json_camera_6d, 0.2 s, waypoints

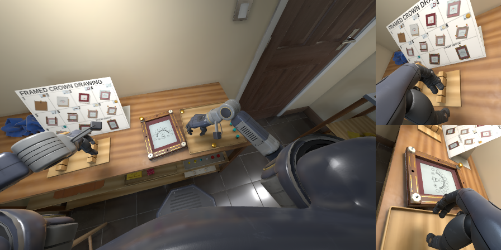R 44 41 659, 0 53 85, -97 -20 12, 37, tips 15 21 125, 24 73 125, 6 73 125, -10 40 66, -22 40 59. L -378 90 497, 0 54 84, 68 62 -40, 35, tips 15 -22 124, 24 -71 125, 7 -72 125, -10 -40 66, -21 -39 60. Base. Head -13 57. Camera 1468, 0 -54 -84
{"right": {"position": [0.044, 0.041, 0.659], "rotation": [-0.229, 0.824, -0.519, -0.973, -0.195, 0.120], "gripper": 0.037, "thumb": [0.015, 0.021, 0.125], "index": [0.024, 0.073, 0.125], "middle": [0.006, 0.073, 0.125], "ring": [-0.010, 0.040, 0.066], "little": [-0.022, 0.040, 0.059]}, "left": {"position": [-0.378, 0.090, 0.497], "rotation": [0.731, -0.574, 0.369, 0.682, 0.615, -0.395], "gripper": 0.035, "thumb": [0.015, -0.022, 0.124], "index": [0.024, -0.071, 0.125], "middle": [0.007, -0.072, 0.125], "ring": [-0.010, -0.040, 0.066], "little": [-0.021, -0.039, 0.060]}, "base": [0.000, 0.000, 0.000], "head": [-0.227, 1.000]}

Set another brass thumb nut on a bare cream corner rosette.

{"right": {"position": [0.092, 0.058, 0.654], "rotation": [-0.070, 0.839, -0.540, -0.998, -0.058, 0.039], "gripper": 0.037, "thumb": [0.015, 0.021, 0.125], "index": [0.024, 0.073, 0.125], "middle": [0.006, 0.072, 0.125], "ring": [-0.010, 0.041, 0.065], "little": [-0.021, 0.040, 0.059]}, "left": {"position": [-0.379, 0.090, 0.497], "rotation": [0.724, -0.581, 0.372, 0.690, 0.605, -0.398], "gripper": 0.035, "thumb": [0.015, -0.022, 0.124], "index": [0.024, -0.071, 0.125], "middle": [0.007, -0.072, 0.125], "ring": [-0.010, -0.040, 0.066], "little": [-0.021, -0.040, 0.059]}, "base": [0.000, 0.000, 0.000], "head": [-0.225, 0.999]}
